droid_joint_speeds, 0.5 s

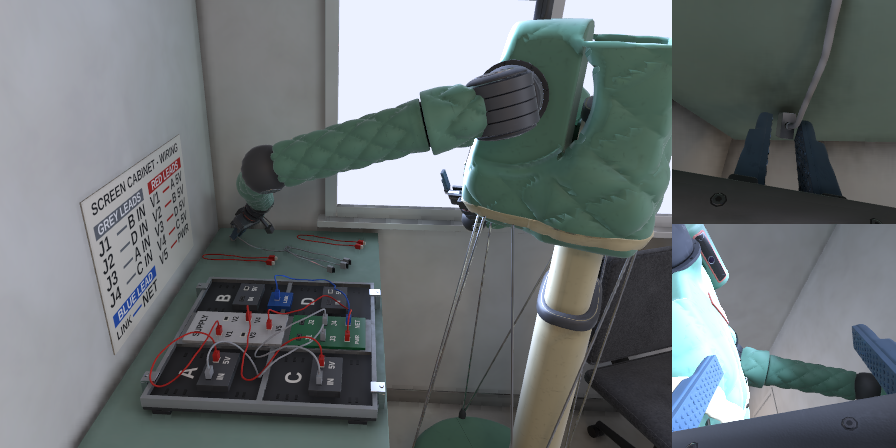R joints -45 29 -11 131 -8 76 58, 245 -191 1178, 20 47 86, 98 -15 -14, 110. L joints 72 19 -109 69 37 -43 -101, 979 45 891, 62 -5 -78, 8 100 0, 21. Torso joints 932. Base. Camera -108 1272 1664, 44 -80 -41, -88 -48 1

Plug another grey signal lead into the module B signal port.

[0.00, 0.00, 0.00, 0.00, 0.00, 0.00, 0.00, 0.00, 0.17, 0.22, 0.04, 0.48, -0.02, -0.15, 0.01, 0.81, -0.001, 0.000, 0.000, 0.000]
